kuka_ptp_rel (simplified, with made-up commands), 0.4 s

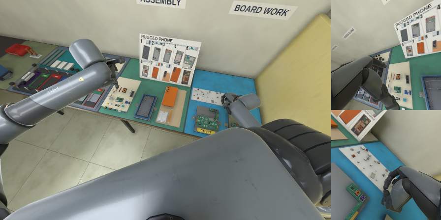R joints -38 36 11 116 20 -47 29, 342 -521 42, -1 -2 -100, 90 -43 0, 0, tips 17 38 107, 25 55 109, 6 44 66, -13 40 58. L joints 56 52 -59 118 39 -83 74, 582 78 268, 0 0 -100, -100 0 0, 96, tips 17 13 122, 29 -106 123, 6 -107 125, -18 -107 121. Torso joints 760. Base. Camera 111 -22 676, 45 -16 -88, -34 -94 0

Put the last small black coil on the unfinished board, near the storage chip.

R: PTP_REL {A1 -11.23, A2 19.16, A3 -5.12, A4 8.15, A5 22.52, A6 15.38, A7 -24.36}
R: SET_middle({middle_x 0.0, middle_y 0.5, middle_z -1.6})
R: SET_ring({ring_x -0.1, ring_y 1.9, ring_z -1.6})
L: PTP_REL {A1 0.05, A2 -0.05, A3 0.00, A4 -0.11, A5 0.06, A6 0.02, A7 -0.06}
